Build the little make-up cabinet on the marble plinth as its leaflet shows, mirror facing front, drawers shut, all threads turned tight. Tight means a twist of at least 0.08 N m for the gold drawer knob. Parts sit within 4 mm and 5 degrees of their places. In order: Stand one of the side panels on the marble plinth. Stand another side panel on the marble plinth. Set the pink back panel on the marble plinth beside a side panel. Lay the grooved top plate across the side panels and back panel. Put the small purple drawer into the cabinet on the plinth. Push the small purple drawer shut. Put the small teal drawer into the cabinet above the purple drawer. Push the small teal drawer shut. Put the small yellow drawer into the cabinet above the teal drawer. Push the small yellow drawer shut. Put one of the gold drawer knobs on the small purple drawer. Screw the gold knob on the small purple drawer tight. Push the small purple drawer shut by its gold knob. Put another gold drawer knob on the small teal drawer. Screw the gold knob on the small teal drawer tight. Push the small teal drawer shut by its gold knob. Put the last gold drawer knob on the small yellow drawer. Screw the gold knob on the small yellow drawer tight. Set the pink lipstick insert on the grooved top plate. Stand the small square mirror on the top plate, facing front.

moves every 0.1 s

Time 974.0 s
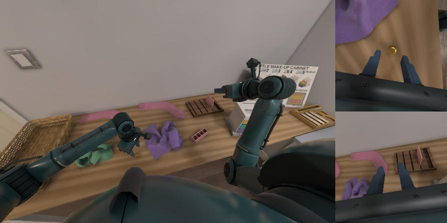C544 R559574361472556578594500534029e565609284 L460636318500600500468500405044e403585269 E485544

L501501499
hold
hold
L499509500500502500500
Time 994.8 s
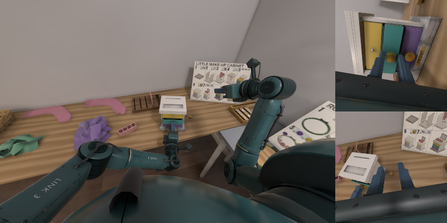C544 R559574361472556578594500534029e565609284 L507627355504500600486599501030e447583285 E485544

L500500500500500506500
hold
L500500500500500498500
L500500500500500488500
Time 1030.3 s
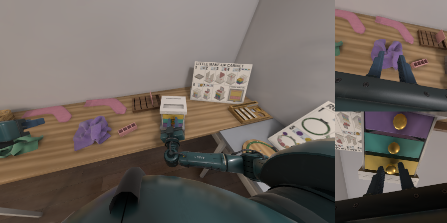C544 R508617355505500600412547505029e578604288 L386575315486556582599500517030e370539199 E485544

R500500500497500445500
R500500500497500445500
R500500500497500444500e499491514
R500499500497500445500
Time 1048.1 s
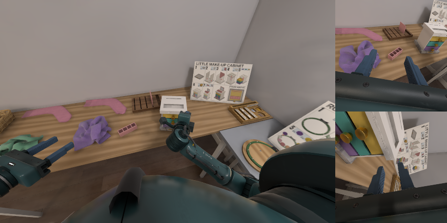C544 R527604350532540586514408537029e570614269 L411589302527533591595507470060e375544186 E485544

R525482506493513527500e465509483 L525530485491521504500
R523483505494510526500e467505490 L527541483488521507504
R521484506495508525500 L526546483486520508500e488493530
R521482506497507525500e474499505 L523546484486519508500e489500532
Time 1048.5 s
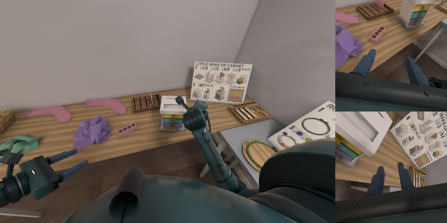C544 R537597353524558577553425540029e558616265 L422605296547550573581507442064e371541194 E485544

R521481506498507525500e468498506 L522549483485519508500
R520481506498505525500 L523551481484519508500
R522479508499504527500 L518543485486516508500
R527474510501503532500 L513531488490512507500
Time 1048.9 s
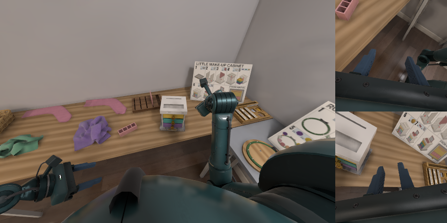C544 R546589356504567574580454537029e547614271 L431625289555569547563501423064e368546208 E485544

R530469510503503535500 L508519492494507504500
R529468510503502534500e491483539 L504508496497503502500
R525473509503501528500
R520480507503501520500
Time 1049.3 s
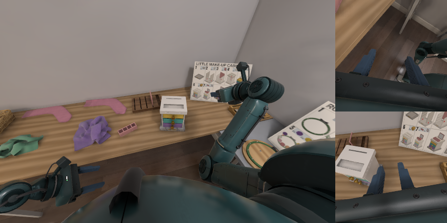C544 R557577360476559577594493535029e542608286 L432628288555572541560500420064e368548212 E485544

R512488504502501513500
R505494501
R501498500500500501500
hold
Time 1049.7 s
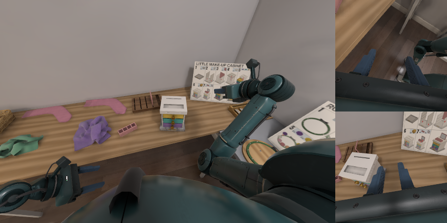C544 R559574361471556578594500534029e542605291 L432628288555572541560500420064e368548212 E485544

hold
B503499500
B514497500
R500501501 B530493500
B544490500
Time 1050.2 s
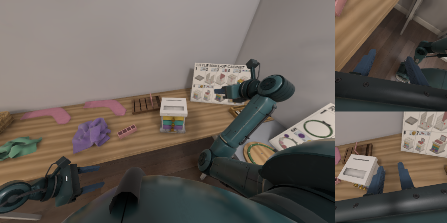C544 R559574361472556578594500534029e542605292 L432628288555572542560500420064e368548213 E485544

R500503504 B551488499
B552488499
B545489500
B532493500
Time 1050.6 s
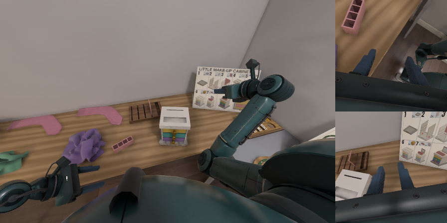C545 R559575361472556578594500534029e542605290 L432628287555572541560500420064e368548211 E485544

B515497500
hold
B499500500
B501499500
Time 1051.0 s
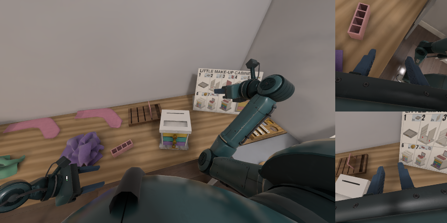C544 R559574361472556578594500534029e542605291 L432628288555572542560500420064e368548212 E485544

B503499500
B505499500
B506499500
B507498500
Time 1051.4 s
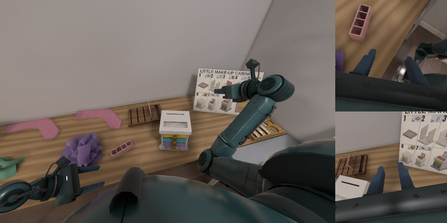C544 R559574361472556578594500534029e542605291 L432628288555572542560500420064e368548212 E485544

B507498500
B508498500
B508498500
B509498500
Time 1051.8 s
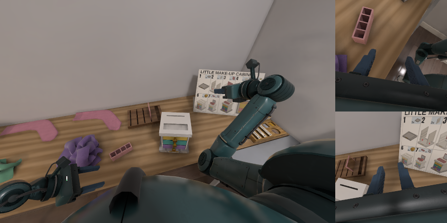C544 R559574361472556578594500534029e542605290 L432628288555572541560500420064e368548212 E485544

B510498499
B510498499
B510498500
B510498500
